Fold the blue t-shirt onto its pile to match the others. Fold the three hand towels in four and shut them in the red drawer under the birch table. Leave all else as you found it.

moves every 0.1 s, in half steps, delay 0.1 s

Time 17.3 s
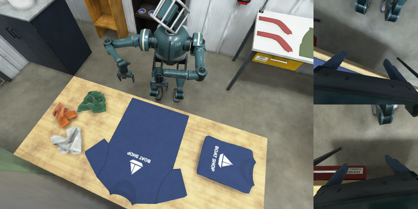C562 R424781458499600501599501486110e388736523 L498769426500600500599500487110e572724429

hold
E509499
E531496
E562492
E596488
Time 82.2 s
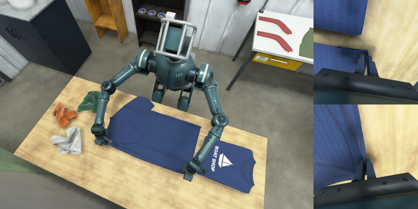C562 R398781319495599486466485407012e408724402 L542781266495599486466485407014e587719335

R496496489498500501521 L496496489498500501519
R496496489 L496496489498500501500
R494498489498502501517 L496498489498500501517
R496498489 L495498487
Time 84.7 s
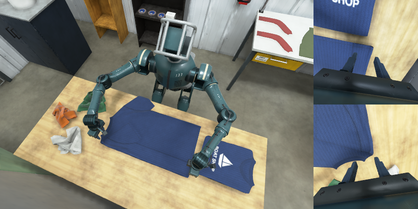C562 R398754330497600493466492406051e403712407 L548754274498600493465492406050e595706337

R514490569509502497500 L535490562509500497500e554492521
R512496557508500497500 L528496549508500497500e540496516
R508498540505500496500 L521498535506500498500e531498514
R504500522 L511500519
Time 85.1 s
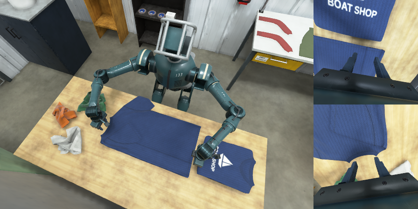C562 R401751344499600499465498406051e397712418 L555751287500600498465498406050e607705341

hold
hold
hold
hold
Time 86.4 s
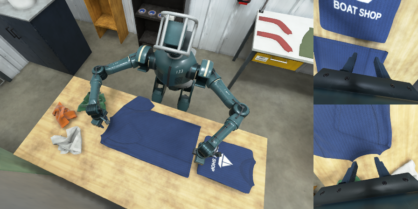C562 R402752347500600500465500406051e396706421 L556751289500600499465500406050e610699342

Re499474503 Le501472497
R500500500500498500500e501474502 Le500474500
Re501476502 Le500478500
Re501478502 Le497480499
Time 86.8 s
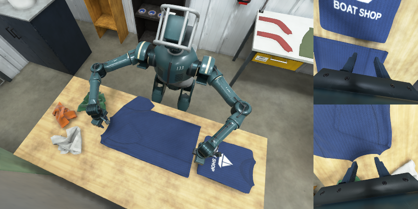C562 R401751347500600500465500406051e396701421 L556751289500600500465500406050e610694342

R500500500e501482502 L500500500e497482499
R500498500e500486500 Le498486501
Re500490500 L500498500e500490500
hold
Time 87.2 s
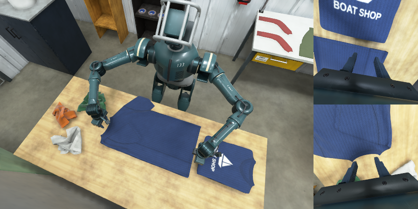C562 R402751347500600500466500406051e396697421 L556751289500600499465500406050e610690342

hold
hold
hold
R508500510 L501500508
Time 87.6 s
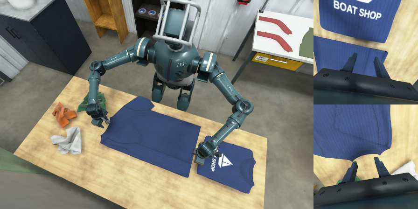C562 R402751347500600500466500406051e396696421 L556751289500600499465500406050e610689342

R518500519 L502500518
R529500532 L505500532
R536500540 L508500540
R544502550 L509502548
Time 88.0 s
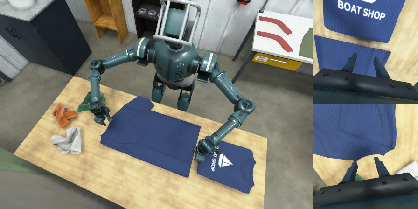C562 R406751352499600500466500406051e395696425 L557751294500600499465499406050e612689343

R548504555 L508504552
R548506557501500497500 L509508554
R548508555 L511510554
R547510553 L510510552
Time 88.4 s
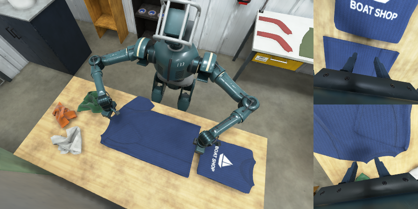C562 R415752363500600500466500406051e393696433 L559753305500600499465499406050e619690348

R545512554 L509510550503498501500
R544512552 L509512548e526496520
R544512552 L511514547
R542514551499500498500 L510514545
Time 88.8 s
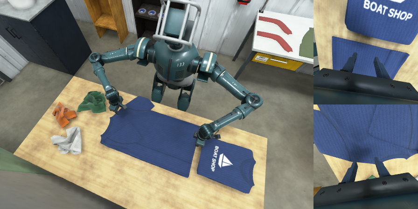C562 R425755374499600500466500406051e391697440 L561755316500600500466499406050e625690352

R542516551 L511518547
R541518549 L510518545
R540518547 L510518541
R538518546 L510518539
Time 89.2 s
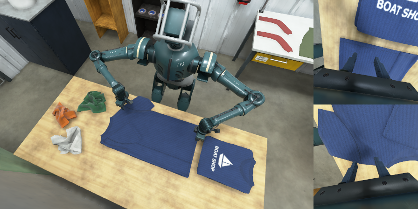C562 R434759384500600500466499406051e391697445 L563758325500600500466500406050e630691356

R536520547501500497500 L512520540
R535520545 L512522538
R537522544 L512524538
R536524542 L513524536
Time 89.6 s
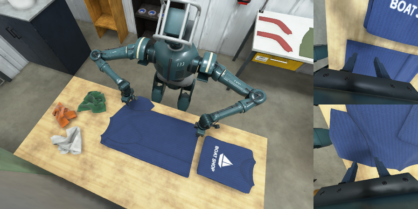C562 R441763394500600500465500406051e391698449 L565763333500600500466500406050e633692360

R534528541 L512528534
R531536540 L512538532
R531544538 L513544529
R527546535e503518497 L510546528
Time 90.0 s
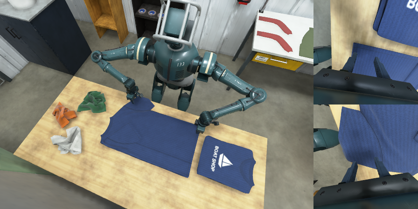C562 R448770403500600500465500406051e391701450 L568770341500600500466500406050e636694363

R521540529e503514497 L508542523
R516532522 L506534517
R512524515 L504524511
R506512506 L502512506
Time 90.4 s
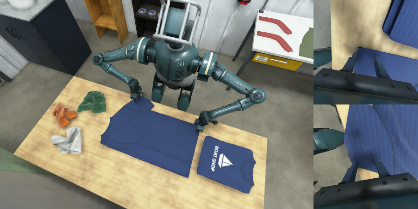C562 R452778408500600500465500406051e392705449 L570778345500600500466500406050e637696365

hold
R500500500
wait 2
R496502499 L499502496
R493504498 L498504494
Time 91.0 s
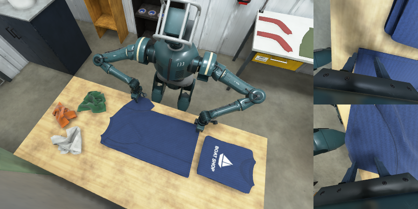C562 R453779409500600500465500406051e392706449 L570779345500600500466500406050e637696365

R491506499 L497506492
R491506499 L499506492502502499500
R493506498 L500506494
R493506498 L498506494
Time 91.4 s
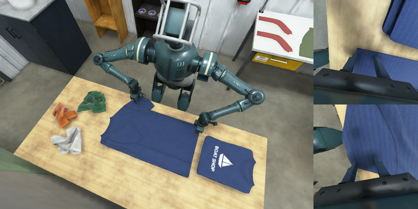C562 R451780408500600500465500406051e392706450 L569780344500600501465501406050e636697364

L499504496
hold
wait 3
R499504498 L500504500
L500506500
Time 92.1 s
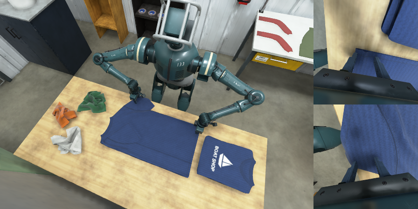C562 R450781408500600500465500406051e392705451 L569781343500600501465501406050e635697363

R500506500 L500506500
R501506502 L500504500
R501506502 L500504500
R502504499 L500506500
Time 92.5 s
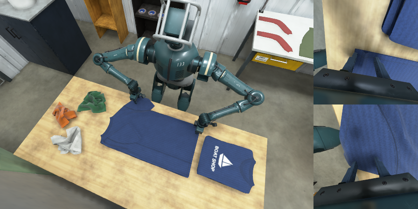C562 R450782408500600500465500406051e392706451 L569782343500600501465501406050e635697363

R502504499 L500506500
R500506500 L500506500
L500506500
L500506500
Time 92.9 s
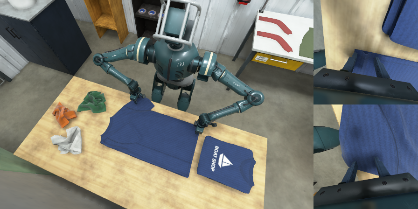C562 R450783408500600500465500406051e392706450 L569783343500600500465500406050e635698363

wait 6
R500504500501500497492 L500506500500500500492
R499504498 L499504498
R498504494500500500490 L498504494502500499490
R497506492500500500494 L497506492502500499495
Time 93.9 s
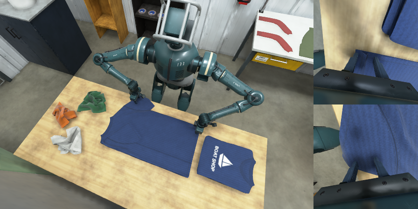C562 R450783408501600500465500406043e392706451 L569783343500600500465500406042e635698363

R497504492500500500490 L497506492500500500490
R495504493 L498504494
R495504493500500500494 L498504494502500499495
R495504491 L497506492
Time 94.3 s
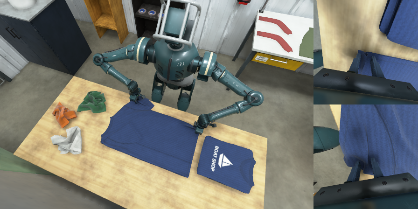C562 R450783407501600500466500406031e392706450 L569783342500600500465500406029e634698362

R497504492500500500493 L499504492500500500494
R497504491 L499504492
R497506492500500500494 L500506494502500499493
R497504491 L499506492
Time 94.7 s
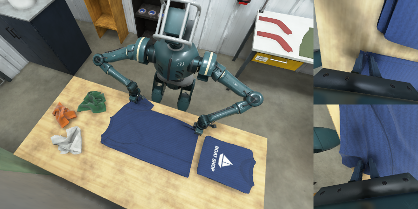C562 R449783405501600500466500406019e392706450 L568783340500600500465500406019e633698361

R495504493500502500493 L497504492500500500493
R494506489500502500493 L497506491500500500494
R495506491 L498506490
R497504492 L499504492
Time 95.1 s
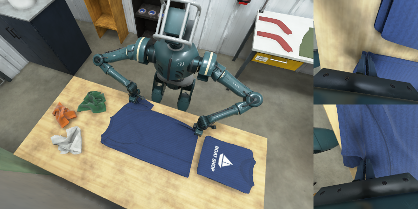C562 R449783404501600500465500406005e392706449 L567783339500600500465500406005e633698360

hold
R499506496
hold
L501506497
R497504499
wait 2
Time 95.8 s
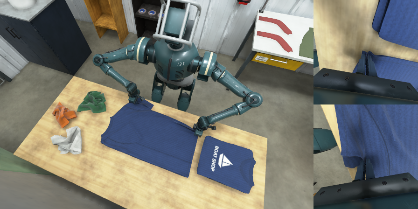C562 R448783403501600500465500406005e392706448 L567783338500600500465500406005e632698360

hold
R499498498 L502502499
R499492496501500502500 L501498497
R497480492 L501494497
R495470491 L501488496
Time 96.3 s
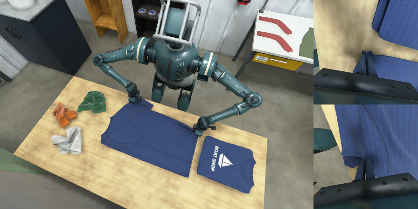C562 R448781402500600500465500406005e392706448 L567783338500600501465501406005e632698360

R493466488 L499482496
R493464486501498502500 L498480494
R492462484 L498482494500498500500
R493466481 L500484494
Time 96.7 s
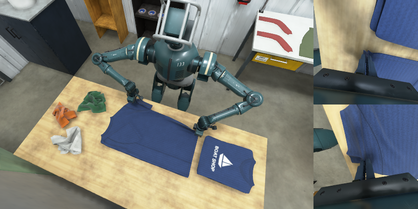C562 R447774400499600500466500406005e392704448 L567779337500600501465501406005e633697360

R491470480502500499500 L498486494
R490472478 L497488492
R489472476502500499500 L497490492502500499500
R491472474504500499500 L497490491504500499500
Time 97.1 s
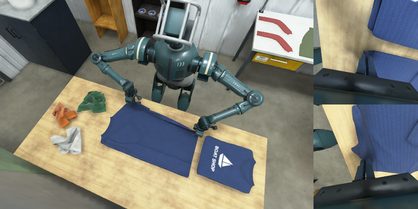C562 R445767395500600501466501406005e392701446 L567776335500600501466501406005e633697360

R489474470 L496490489504500499500
R486474467504500501500 L498490488504500499500
R486474467 L498492488504500499500
R487476464504500499500 L496492489504500499500
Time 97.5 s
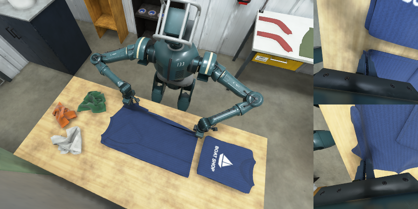C562 R443761389501600504466504406005e392700442 L566774333501600504466504406005e632696359

R486478462 L495494487
R484480461502500499500 L495494487504500499500
R485484463503500501500 L495494487504500499500
R485488465504500499500 L495496487504500499500
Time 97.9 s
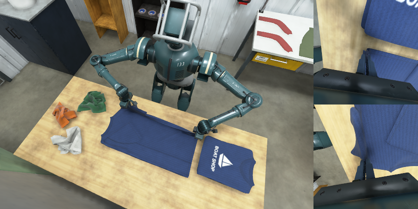C562 R440756381502600506466506406005e392699437 L565773330502600506466506406005e630696357

R485492465504500499500 L495498487
R487496464504500499500 L496498489503500497500
R488500466506500500500 L496500489506500498500
R488506466506500498500 L496502489508500497500
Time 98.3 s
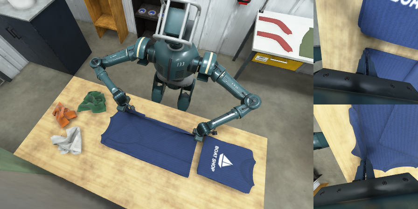C562 R437755374503600509466510406005e393699432 L564772328503600509466509406005e628696355

R488512466508500497500e508498469 L498502488508500497500
R486516467508500497500 L496502489508500497500
R486520467508500499500 L496504489508500497500
R487522469508500497500 L497504491509500497500
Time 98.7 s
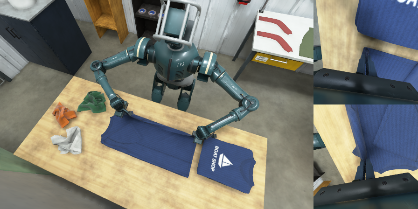C562 R434757367505599515466516407005e395700425 L563772325505599514466515407005e624697352

R488526468508500497500 L497506491509500497500
R488526468508500497500 L496506489507500495500
R488526468508500499500 L496506489507500495500
R487526471508500499500 L496506489508500497500
